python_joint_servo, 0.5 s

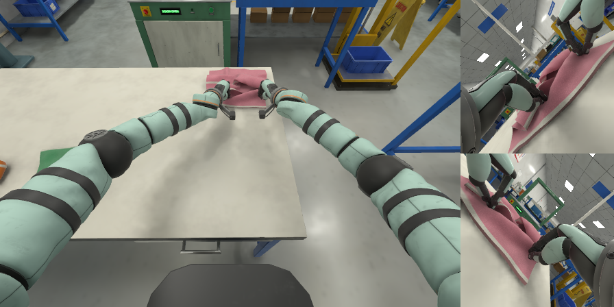R joints 62 28 -45 57 21 -26 50, 758 -118 821, 50 15 -85, 82 24 52, 0, tips 13 35 104, 18 42 105, 4 41 105. L joints 76 19 -69 46 7 -30 88, 756 13 820, 51 -14 -85, -81 23 -53, 0, tips 11 -39 102, 20 -37 104, 3 -41 106. Torso joints 198. Base. Head 0 46. Camera 168 -1 1306, 55 0 -83, 0 -100 0
right.servo_j([1.089, 0.486, -0.778, 0.987, 0.362, -0.445, 0.869])
right.gripper.move(0.000)
right.move_thumb(0.013, 0.035, 0.104)
right.move_index(0.018, 0.042, 0.105)
right.move_middle(0.004, 0.041, 0.105)
left.servo_j([1.328, 0.329, -1.206, 0.809, 0.119, -0.525, 1.538])
left.gripper.move(0.000)
left.move_thumb(0.011, -0.039, 0.102)
left.move_index(0.020, -0.037, 0.104)
left.move_middle(0.003, -0.041, 0.106)
torso.move(0.198)
base.move(0.000, 0.000, 0.000)
head.move(0.000, 0.798)

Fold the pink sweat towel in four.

right.servo_j([1.077, 0.470, -0.768, 0.961, 0.329, -0.418, 0.867])
right.move_thumb(0.014, 0.052, 0.097)
right.move_index(0.017, 0.028, 0.099)
right.move_middle(0.004, 0.035, 0.102)
left.servo_j([1.320, 0.302, -1.200, 0.761, 0.087, -0.499, 1.547])
left.move_thumb(0.013, -0.053, 0.097)
left.move_index(0.017, -0.029, 0.100)
left.move_middle(0.004, -0.034, 0.102)
head.move(0.000, 0.796)
